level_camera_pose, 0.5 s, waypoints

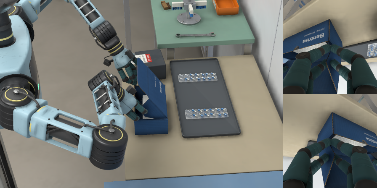R -41 1059 1200, 50 82 28, -48 0 88, 0, tips 19 -4 131, 19 9 130, -19 8 131, -19 -9 131. L -47 1060 1388, 52 82 -25, 43 0 90, 0, tips 19 8 130, 19 -5 131, -19 -8 132, -19 9 131. Base. Camera 1961, -2 63 78, 100 3 0
R490765550550582528452500588000t500500500i500500500m500500500r500500500 L488765597552582475543500590000t500500500i500500500m500500500r500500500 B500500500

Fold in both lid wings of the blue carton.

R489766550550582528451500587000t500502499i500497499m500496498r500505498 L488766597552582474544500590017t500510501i500489500m500490500r500508500
